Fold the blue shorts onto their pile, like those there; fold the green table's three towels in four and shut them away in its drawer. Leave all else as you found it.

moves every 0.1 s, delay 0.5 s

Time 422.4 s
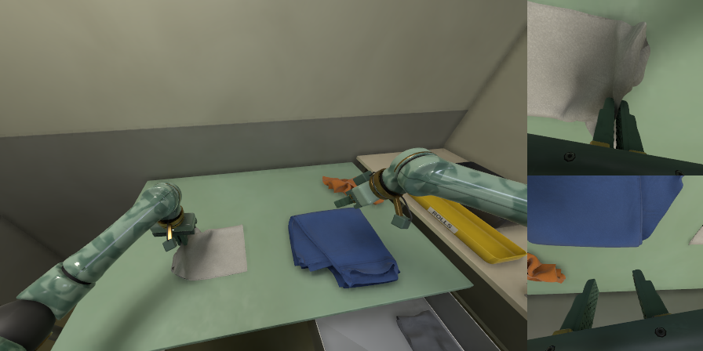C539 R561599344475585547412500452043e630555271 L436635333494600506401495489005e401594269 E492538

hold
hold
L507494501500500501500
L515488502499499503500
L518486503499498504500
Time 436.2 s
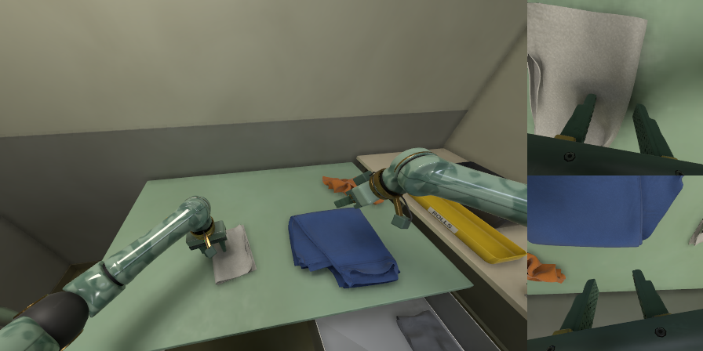C539 R561599344475585547412500452043e630555271 L461649332510599502404510473047e412597272 E492538

hold
L500502500500500499496
hold
L501502500500500499496
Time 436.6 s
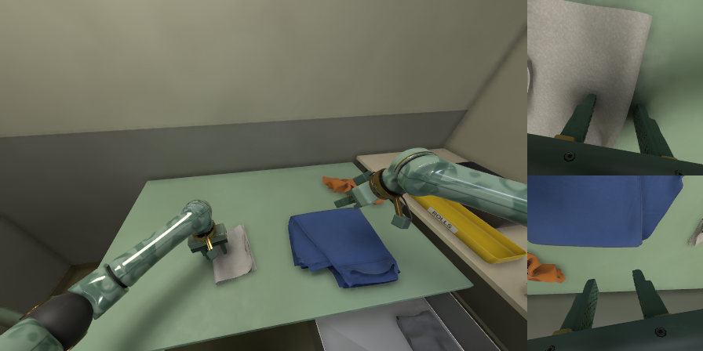C539 R561599344475585547412500452043e630555271 L460652332510599502404510472047e412598272 E492538

hold
L501502500500500499496
hold
L501503500500500499496
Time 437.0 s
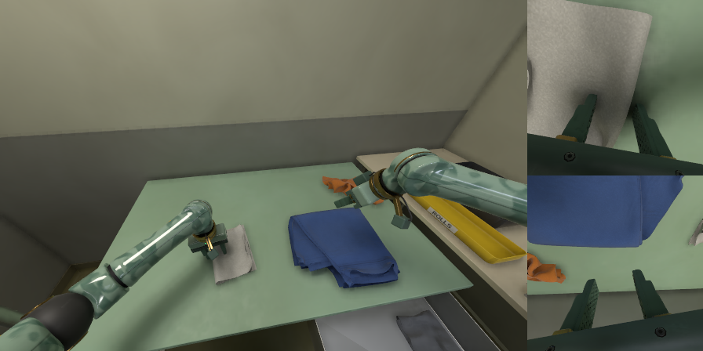C539 R561599344475585547412500452043e630555271 L460653332509600502404510472043e412598272 E492538

hold
L501503500500501500496
hold
L501503500500500499497
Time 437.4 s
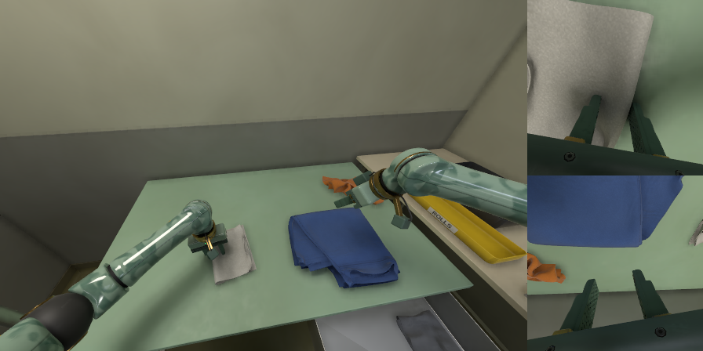C539 R561599344475585547412500452043e630555271 L460653332510600502404510472035e412598272 E492538

hold
L501503500500500499496
hold
L500503500500500500497
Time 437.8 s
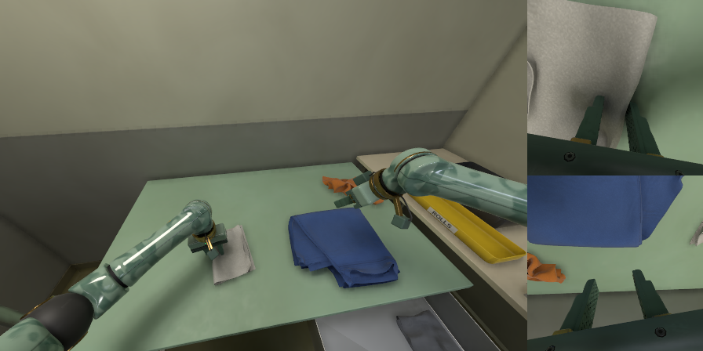C539 R561599344475585547412500452043e630555271 L460653332509600502404509472028e412598272 E492538

hold
L500503499500500500496
hold
L500503499500500500496
